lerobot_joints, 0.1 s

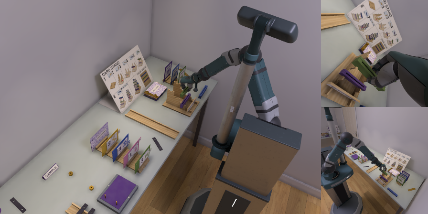R joints -62 33 111 -4 -27, 337 510 170, 29 -3 -96, 13 99 1, 13, tips 16 32 124, 20 59 126, 4 61 125. Torso joints 687. Base. Camera -969 124 1279, 66 28 -69, 45 -89 7
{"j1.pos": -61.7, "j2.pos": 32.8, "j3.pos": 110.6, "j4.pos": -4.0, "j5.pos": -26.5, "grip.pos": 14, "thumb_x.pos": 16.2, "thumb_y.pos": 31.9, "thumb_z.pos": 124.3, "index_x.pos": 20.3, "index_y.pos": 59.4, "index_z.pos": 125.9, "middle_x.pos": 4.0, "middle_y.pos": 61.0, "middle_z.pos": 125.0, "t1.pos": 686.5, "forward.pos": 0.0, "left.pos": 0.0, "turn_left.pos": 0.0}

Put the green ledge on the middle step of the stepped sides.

{"j1.pos": -61.7, "j2.pos": 35.6, "j3.pos": 107.1, "j4.pos": -3.9, "j5.pos": -26.4, "grip.pos": 0, "thumb_x.pos": 17.4, "thumb_y.pos": 47.9, "thumb_z.pos": 119.3, "index_x.pos": 20.5, "index_y.pos": 47.8, "index_z.pos": 121.7, "middle_x.pos": 4.2, "middle_y.pos": 56.8, "middle_z.pos": 123.3, "t1.pos": 686.4, "forward.pos": -0.1, "left.pos": 0.0, "turn_left.pos": 0.0}
